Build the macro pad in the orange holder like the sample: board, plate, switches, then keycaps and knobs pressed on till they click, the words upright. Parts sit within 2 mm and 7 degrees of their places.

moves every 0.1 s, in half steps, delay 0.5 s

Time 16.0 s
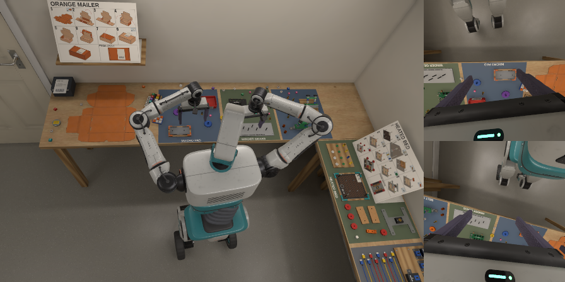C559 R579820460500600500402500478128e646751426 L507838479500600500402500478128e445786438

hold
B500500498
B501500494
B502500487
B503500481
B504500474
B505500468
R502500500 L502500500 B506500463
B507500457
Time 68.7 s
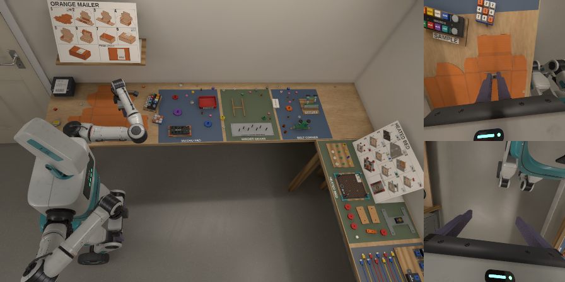C559 R434835333500600500491500600128e391767272 L412876508499600500518500402014e439820438

L619500473502506498500e499526492
L620502475502506498500e500508498
L614502477499504496500e503490507
L602506481499504496500e503492514
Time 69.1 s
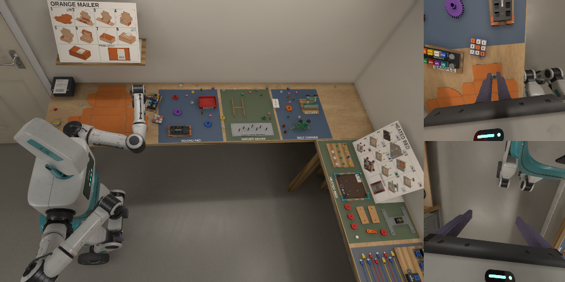C559 R434835333500600500491500600128e391767272 L439876502499600500515500401014e438822428

L577530486e503506514
L551550492500502498500
L524546499
L507532503
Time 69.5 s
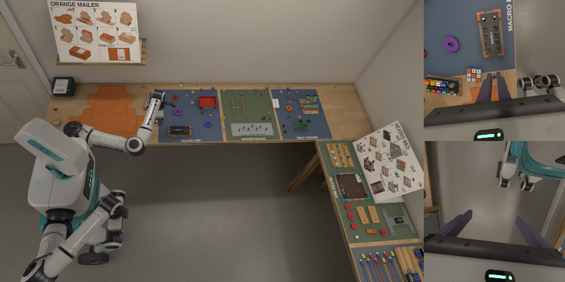C559 R434835333500600500491500600128e391767272 L465876495499600500510500401014e437824427

L500516502
hold
hold
hold
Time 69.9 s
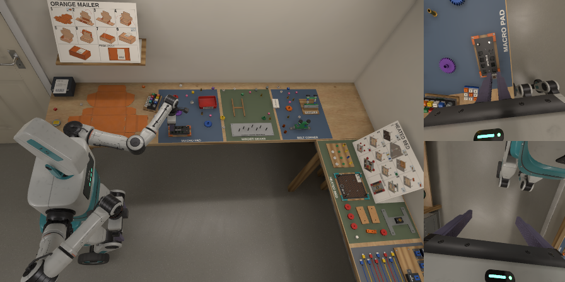C559 R434835333500600500491500600128e391767272 L477884493499600500509500400014e438827430

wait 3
L500506500
L500512500
L500520500
L500524500500500498500
L500522500
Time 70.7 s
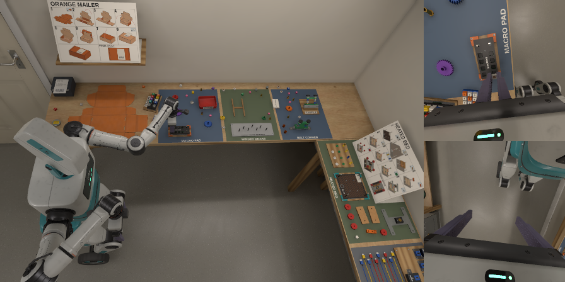C559 R434835333500600500491500600128e391767272 L477886493500600500509500400014e438828430

L500516500
L500508500
L500504500
hold
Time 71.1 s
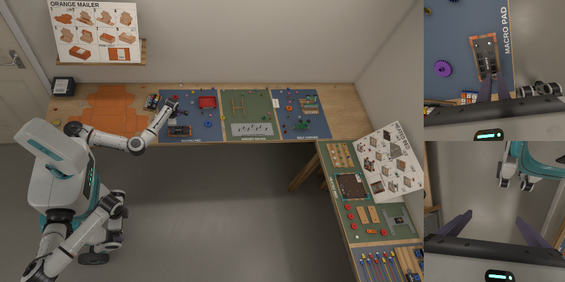C559 R434835333500600500491500600128e391767272 L477890493500600500509500400014e438830429

L500502500
hold
hold
L500502500500500500510
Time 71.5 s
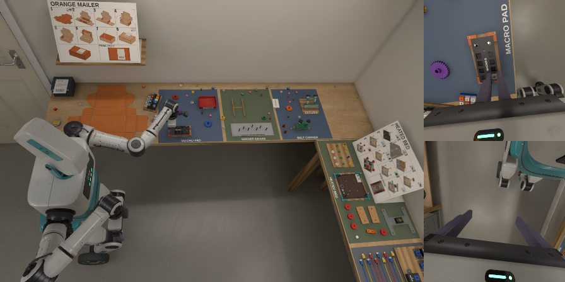C559 R434835333500600500491500600128e391767272 L477893493501600500509500400014e437831429

L500502500500500500507
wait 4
L500494500
L500484500
L498466502500500500504
L494448503
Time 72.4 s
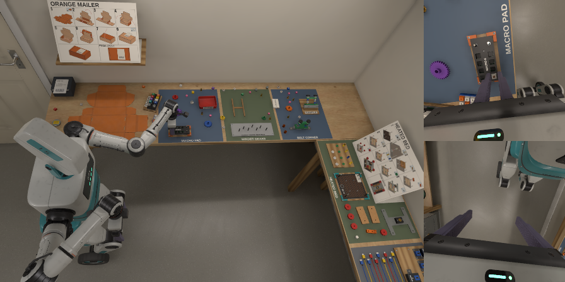C559 R434835333500600500491500600128e391767272 L477893493501600500509500400021e437831429

L479452506
L455474510
L428490518
L403498524
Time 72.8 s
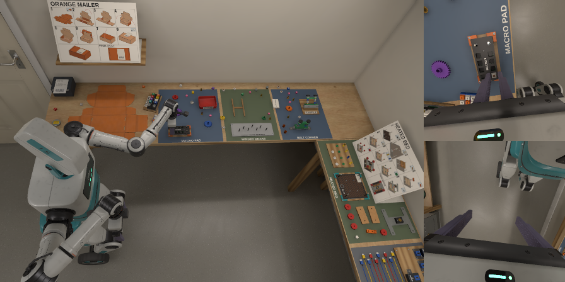C559 R434835333500600500491500600128e391767272 L477889493501600500509500400021e438829429

L389500527
L383500528
L379500529
L379502529
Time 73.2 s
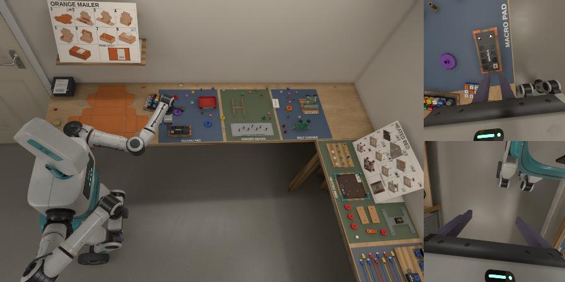C559 R434835333500600500491500600128e391767272 L467882496501600500509500400025e437827428

L380502531
L380500531e507498546
L380500531500500502500e506484554
L380500531e504460566
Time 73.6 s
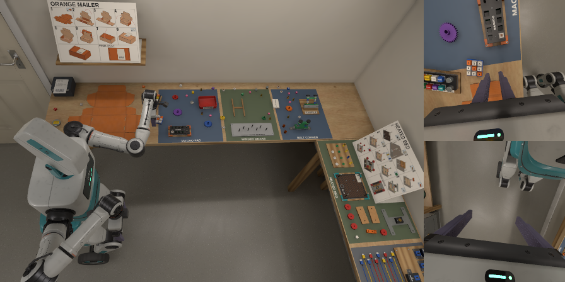C559 R434835333500600500491500600128e391767272 L442882502501600500509500400025e437830428

L380500531e500458577
L379500529
L379500529
L379502529
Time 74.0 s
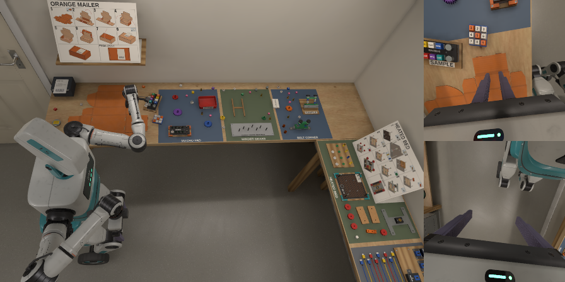C559 R434835333500600500491500600128e391767272 L415882508501600500509500400025e439829439

L380500523
L380500510
L383500496
L384498479
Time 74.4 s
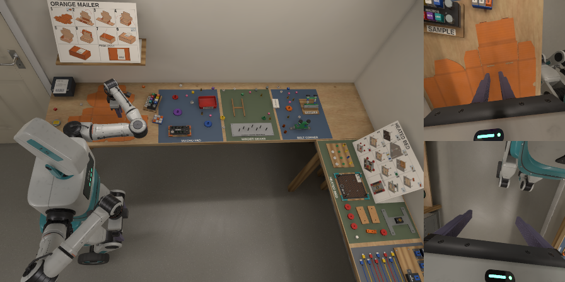C559 R434835333500600500491500600128e391767272 L389882515501600500509500400025e437823459

L384498467
L387500462
L400508464
L417518471
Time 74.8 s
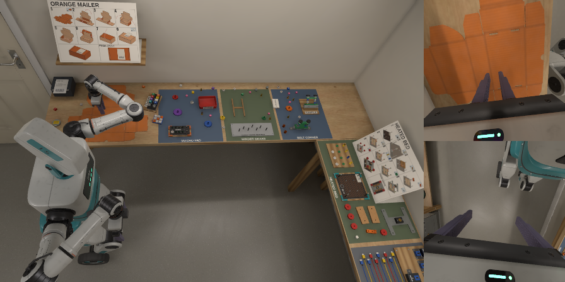C559 R434835333500600500491500600128e391767272 L362882517501600500509500400025e428821482

L444530484
L469544498
L486540521
L491520551
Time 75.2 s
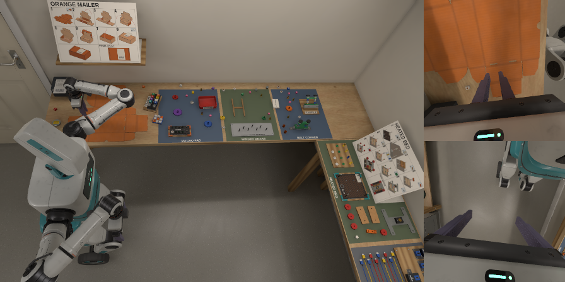C559 R434835333500600500491500600128e391767272 L338883510501600500509500400025e412818501

L492504579
L491500601
L491500603
L491500591
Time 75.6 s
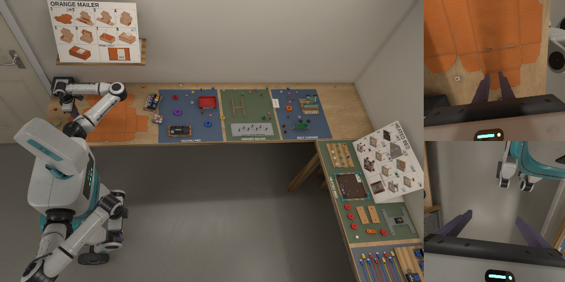C559 R434835333500600500491500600128e391767272 L329891509501600500508500400025e404819507

L494500566
L497500537
L499498516
hold
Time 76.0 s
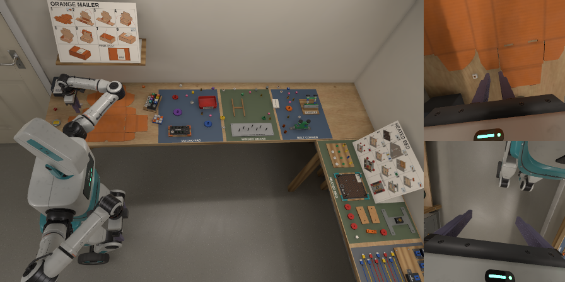C559 R434835333500600500491500600128e391767272 L327891529501600499508499400025e399819509

hold
hold
hold
hold
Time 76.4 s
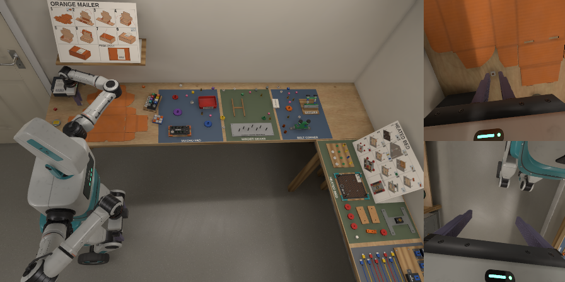C559 R434835333500600500491500600128e391767272 L326891539501600500509500400025e396819511

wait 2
L500510502500494500500
L500520502500490500500
L500528502500492500500
L500530500500494500500
L500524500
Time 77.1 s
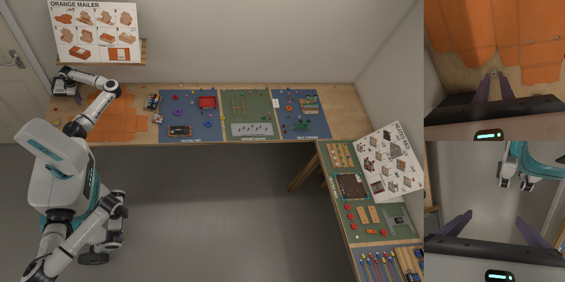C559 R434835333500600500491500600128e391767272 L326891539500600500509500400025e396819511

L500516500
hold
hold
hold
